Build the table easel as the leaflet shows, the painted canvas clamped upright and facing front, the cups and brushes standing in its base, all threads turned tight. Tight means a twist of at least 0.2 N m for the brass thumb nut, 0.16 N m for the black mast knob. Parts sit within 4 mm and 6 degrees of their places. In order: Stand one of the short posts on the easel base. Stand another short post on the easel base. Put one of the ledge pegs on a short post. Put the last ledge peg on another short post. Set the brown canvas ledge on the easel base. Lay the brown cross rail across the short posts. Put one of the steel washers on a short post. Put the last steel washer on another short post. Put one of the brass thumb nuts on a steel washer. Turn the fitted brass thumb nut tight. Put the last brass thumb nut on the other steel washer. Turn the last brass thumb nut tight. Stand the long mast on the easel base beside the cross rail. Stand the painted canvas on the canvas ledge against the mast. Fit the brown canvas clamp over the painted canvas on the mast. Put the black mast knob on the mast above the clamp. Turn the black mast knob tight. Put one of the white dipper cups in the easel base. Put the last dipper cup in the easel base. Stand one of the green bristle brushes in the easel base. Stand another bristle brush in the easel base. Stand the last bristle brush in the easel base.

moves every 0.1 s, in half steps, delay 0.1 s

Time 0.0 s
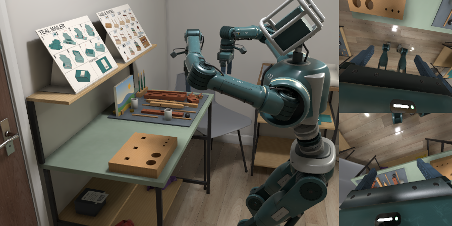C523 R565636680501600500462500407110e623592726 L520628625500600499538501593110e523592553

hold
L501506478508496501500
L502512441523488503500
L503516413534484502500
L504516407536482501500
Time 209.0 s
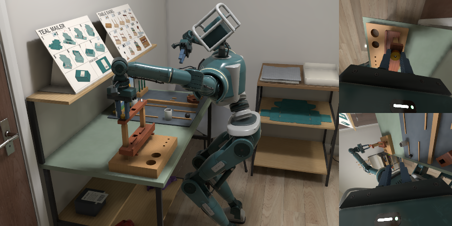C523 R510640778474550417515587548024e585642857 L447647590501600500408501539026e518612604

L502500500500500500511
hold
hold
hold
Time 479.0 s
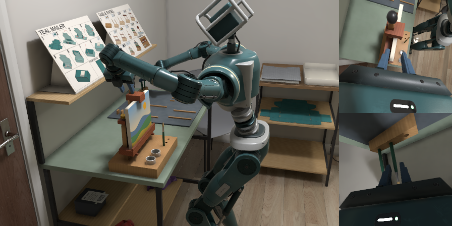C523 R446683820437558552437501423024e549622776 L454618590517582555595500470032e509595528

hold
hold
R500500500500500500476
hold
hold
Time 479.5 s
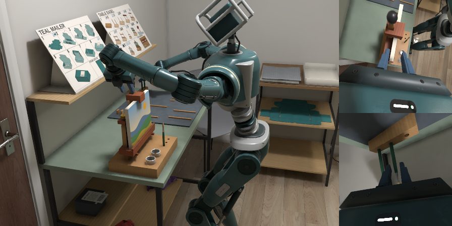C523 R446683820437558552437501423020e548622776 L454618590517582555595500469032e509595528

hold
hold
hold
R500498500
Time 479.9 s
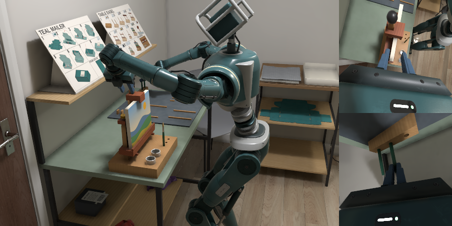C523 R446683820437558552437501423008e548622776 L454618590518582555595500469032e509595528

R500492500498502498500
R500482500
R500476500
R502476500
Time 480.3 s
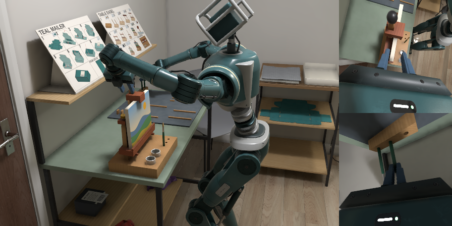C523 R446681820438559552436500423008e548621776 L454618590518582555595500469032e509595528

R500470500
R500464500
R500464500
R500466500
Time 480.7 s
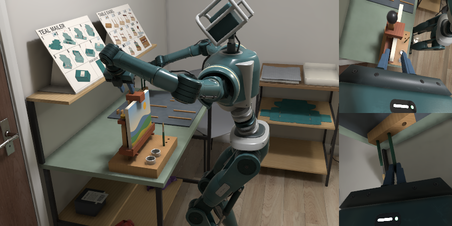C523 R446675820438559552436500423008e550618777 L454618590518582555595500469032e509595528

R500474500
R500484500
R500492500
hold
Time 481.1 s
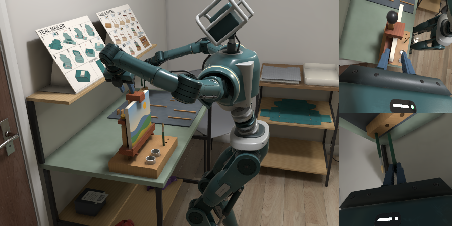C523 R446669820438559552436500423008e551616777 L454618590518582555595500469032e509595528

hold
hold
R510496452498486498500
R520494407495472495500e548486514
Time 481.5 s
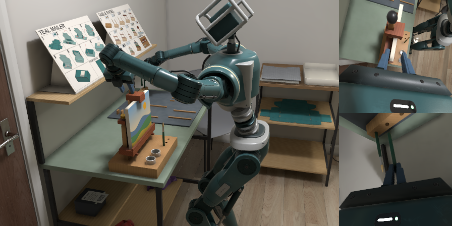C523 R446669819438559551437500423008e551616777 L453618590518582555595500470032e509595528

R519494385495466495500e548486512
R511502382497466494500e529488506
R504506380497466494500
R504502378495466495500
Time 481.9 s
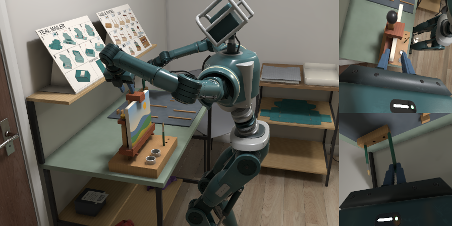C523 R449668795430563534457500410008e560614779 L454618590518582555595500469032e509595529

R508502380495466495500
R510502380497466494500
R512502379497466494500
R513500381496466497500
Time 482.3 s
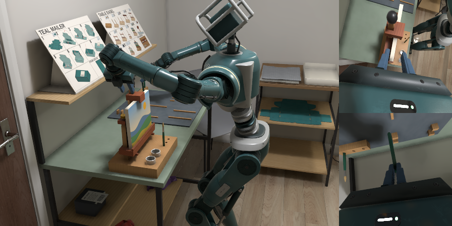C523 R451669770427566515480499402008e562613780 L454618590518582555595500469032e509595529

R515500381496466497500e492488497
R517502381497468494500
R519500381497468494500
R521500382496466497500
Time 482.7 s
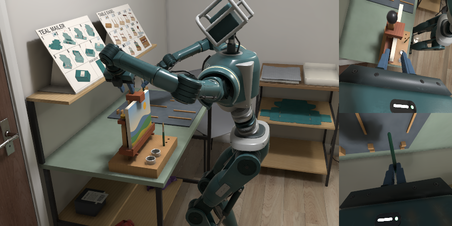C523 R454668745428569495504497400008e560611779 L454618590518582555595500469032e509595529

R521502384496466497500
R523502384497466496500e466488488
R525500382496466497500e462486487
R527498383496466499500e460490485
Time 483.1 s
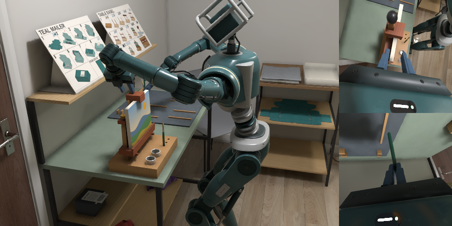C523 R459669720433570476528494404008e555610777 L454619590518582554595500469032e509595529

R529498385496466499500e455486480
R529500385496464497500e450490476
R531500385496464497500e448492475
R533498385496466499500e443492469
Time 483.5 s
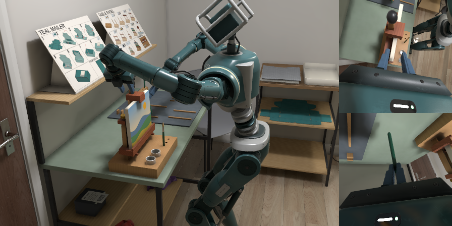C523 R465668695443570458551490414008e545607774 L454619590518582555595500469032e509595529

R535498386496466499500
R538500388496466499500
R542498390494464501500
R548496391494466501500
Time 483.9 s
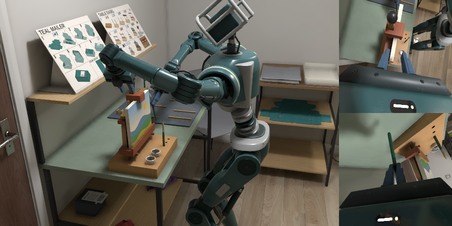C523 R473668671456569443570488430008e533606766 L454618590517582554595500469032e509595529

R557494396494466501500
R561492399494468501500e451494452
R562488403494468503500e453496450
R556486402495470507500e453504448
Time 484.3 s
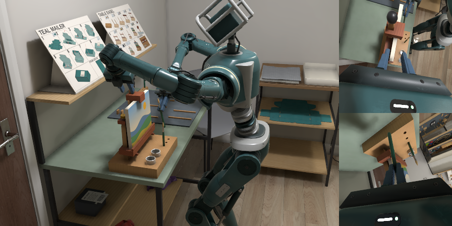C523 R485666649471566431585486450008e522606757 L454618590518582554595500469032e509595529

R534492405494474515500
R510500410493476523500
R498512436493482521500
R495522462496490515500
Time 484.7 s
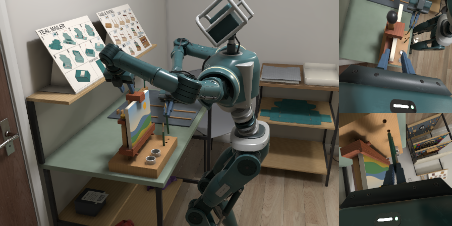C523 R491665630477560423595495468008e511610745 L454618590518582555595500469032e509595529

R496520482497496508500
R499514490499498504500
R497508494
hold
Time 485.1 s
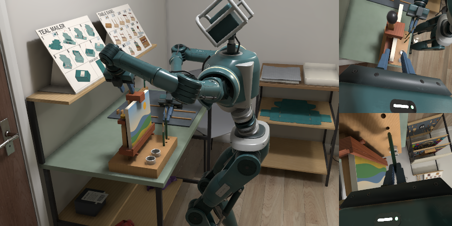C523 R490669626477557422596500471008e508618742 L454618590517582554595500469032e509595529

R500502500
hold
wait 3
R500502500
R498506498502500500500
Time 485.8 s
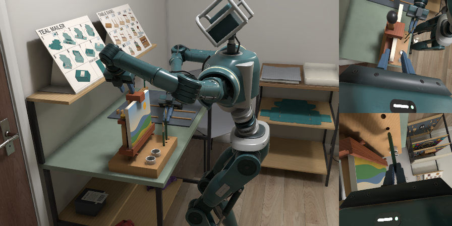C523 R490669625477557422596500471008e508618741 L454618590517582555595500469032e509595529

R498510498504500497500
R497512496506500497500
R500512498
R498512500
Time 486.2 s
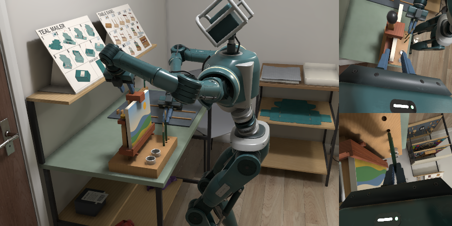C523 R490671625477560423596499471008e507618740 L454618590518582555595500469032e509595529

R498512500
R500512500
R500512500
R500512500
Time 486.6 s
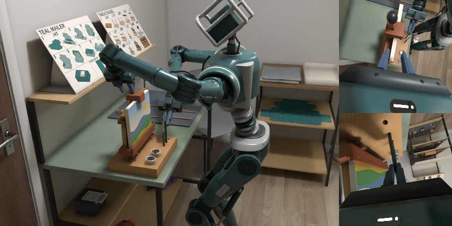C523 R489674625477560423596499471008e507619739 L454618590518582555595500469032e509595529

R500510500
R500510500
R500512500
R500512500
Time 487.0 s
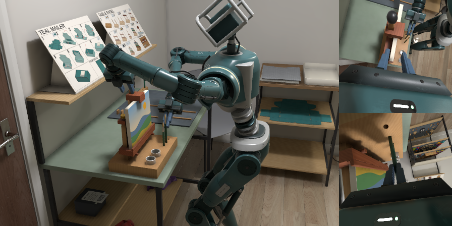C523 R489676625477560423596499471008e507622739 L454618590517582555595500469032e509595529

R500512500
R500510500
R500512500
R500512500
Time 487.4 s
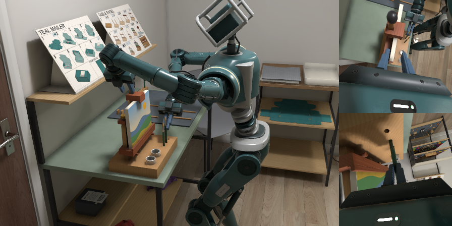C523 R489678625477560423596499471008e507624739 L454618590517582555595500469032e509595529

R500512500
R498510500502500500500
R500510500
R500512500
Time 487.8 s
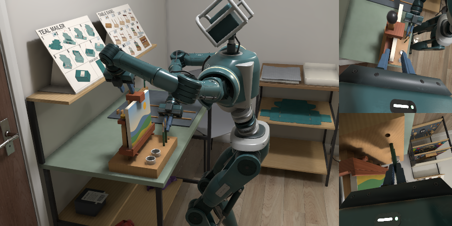C523 R489681625477560424596499471008e507626739 L454618590517582555595500469032e509595529

R500510502
hold
R500500500
hold
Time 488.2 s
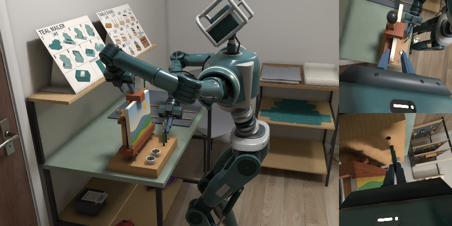C523 R489682625477560423596499471008e507627739 L454618590517582555595500469032e509595529

hold
hold
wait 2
R500500500500500500516
hold
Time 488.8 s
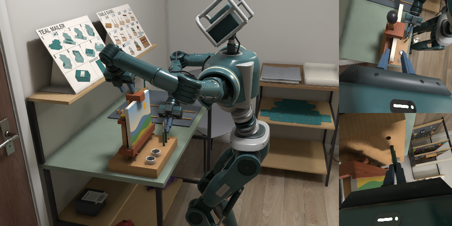C523 R489682625477561424596499471008e507627739 L454618590518582555595500469032e509595529

hold
hold
R501496504
R504486516
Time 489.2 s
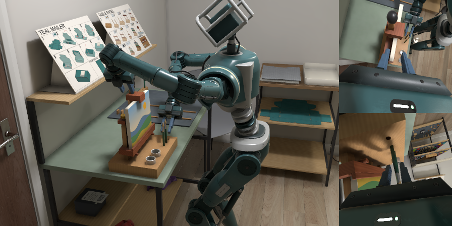C523 R489682625477561424596499471024e507627739 L454618590517582555595500469032e509595529

R510478529
R511474535
R508476529
R504486516
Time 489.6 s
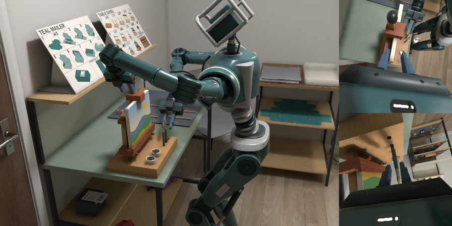C523 R491678630477560424596499471024e510623744 L454618590518582555595500469032e509595529

hold
hold
R487516542501510496500
R473528586501520494500
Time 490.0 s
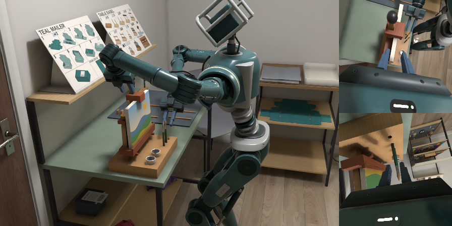C523 R491677632477561424596499471024e511620746 L454618590518582555595500470032e509595529

R460528606501526494500
R451518603502528498500
R445512602502532498500
R447508604502534498500
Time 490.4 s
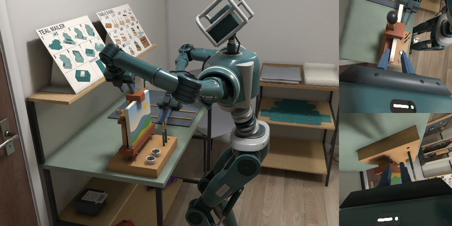C523 R484682652467562429589496455024e521621759 L454618590517582555595500469032e509595529

R452504607502534500500
R456502611502534500500
R460500612502534500500
R462500612502536500500
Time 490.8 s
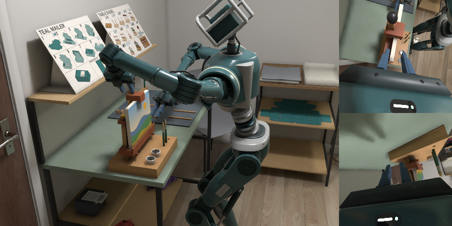C523 R474683674451563440575496434024e535622769 L454618590517582555595500470032e509595529

R464500612502536500500e558498531
R468500613502534500500e556496525
R471498615500534502500e553500519
R471498615500534502500
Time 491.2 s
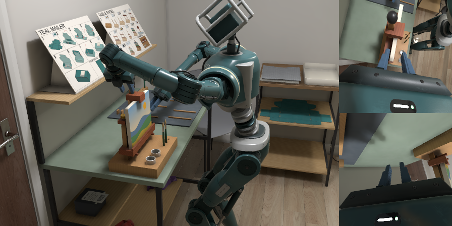C523 R466683698438564455556497417024e547621776 L454618590518582555595500470032e509595529

R473498615502534500500
R475496616502534500500
R477496616502534502500
R479498616500534502500
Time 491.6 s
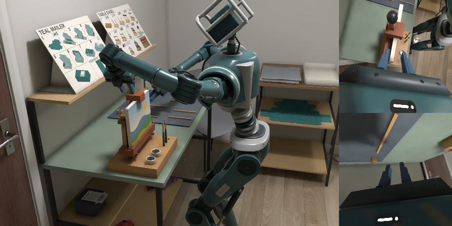C523 R461682723428564472534498406024e558621779 L454618590518582555595500470032e509595529

R481498615500534502500
R485496617502534502500
R487494619502534502500
R487494619500534502500e512496502
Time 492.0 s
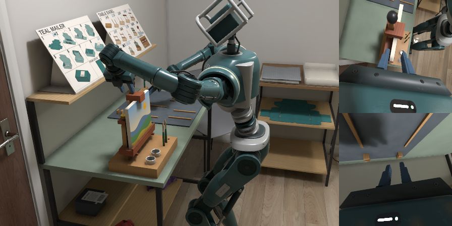C523 R457682747423563492510499401024e564622780 L454618590517582555595500470032e509595529

R489494618500534502500e508494501
R491492616503534504500
R495492618503534504500
R497494617500534502500
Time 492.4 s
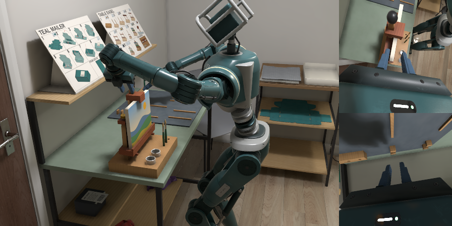C523 R454680772422562511485500401024e567622781 L454618590517582555595500470032e509595529

R499492617500534502500
R499490617503534504500
R503492617503536504500
R505492614503536504500
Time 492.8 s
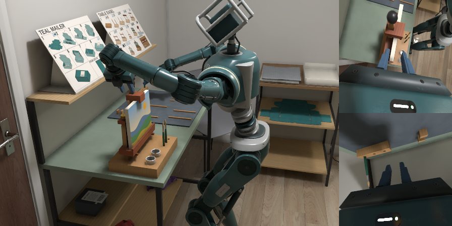C523 R454679797427560531462500408024e566623781 L454618590517582555595500470032e509595529

R505492602503530504500e477496497
R505490586503526504500
R504492560502518502500
R503498536500512502500
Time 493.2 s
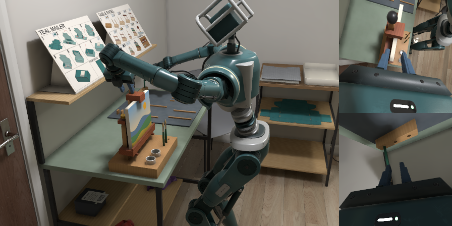C523 R455677819434558548442500419024e562622780 L454618590517582555595500470032e509595529

R503498520500506502500
R501498510500504500500
hold
hold
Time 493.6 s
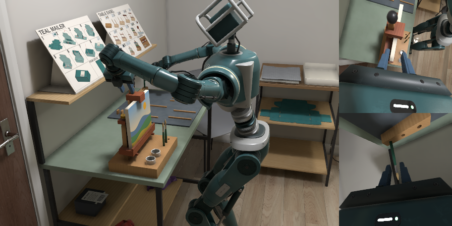C523 R456677825437558552437500423024e561623780 L454618590518582555595500469032e509595529

hold
R500500500
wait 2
R489510509
R479520521
R477524521
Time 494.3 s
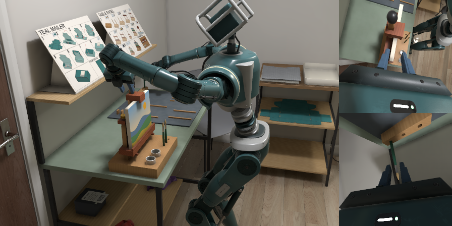C523 R455677826437558552437500423024e559623779 L454618590517582555595500469032e509595529

R482520516
R484516514
R483514512
R491510509502502498500
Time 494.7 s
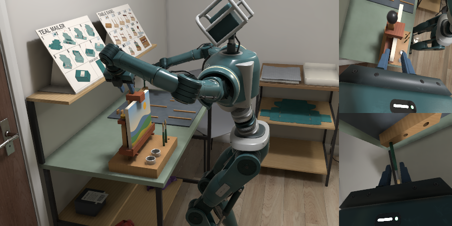C523 R451682830437558552437500423024e552625777 L454618590517582555595500469032e509595529

hold
R500500500500500500500
hold
hold
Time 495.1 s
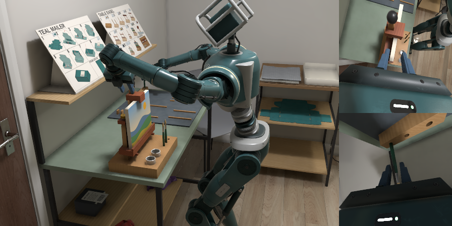C523 R449683831437558552436501423024e550626776 L454618590517582555595500469032e509595529

R500498500500500500476
hold
hold
hold
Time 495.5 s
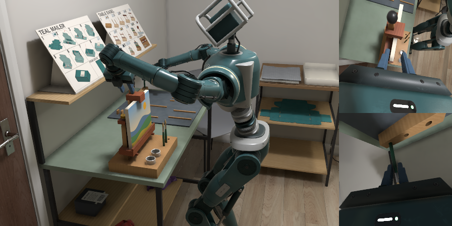C523 R449683831437558552436501423010e550626776 L454618590517582555595500469032e509595529

hold
R500492502
R502482502
R502474500
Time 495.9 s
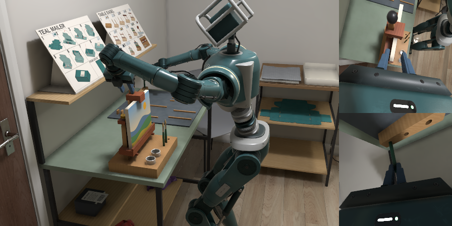C523 R449682831437558552436500423008e550626777 L454618590518582555595500469032e509595529

R500472500
R500468500
R500466500
R500464500
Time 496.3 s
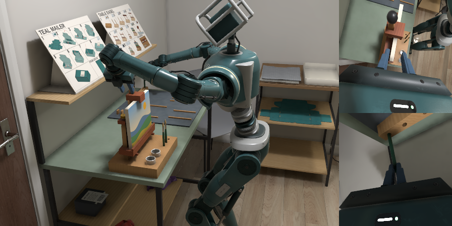C523 R449676831437558552436501423008e552623777 L454618590518582555595500469032e509595529

R500466500
R500474500
R500484500
R500492500
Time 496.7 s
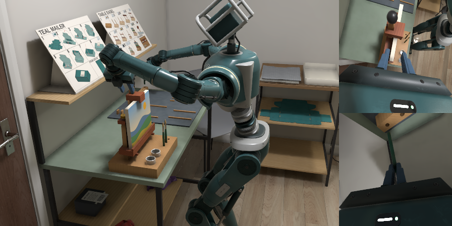C523 R449669831437558552436501423008e553621778 L454618590518582555595500469032e509595529

hold
R500498500
hold
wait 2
R500496454500486500500
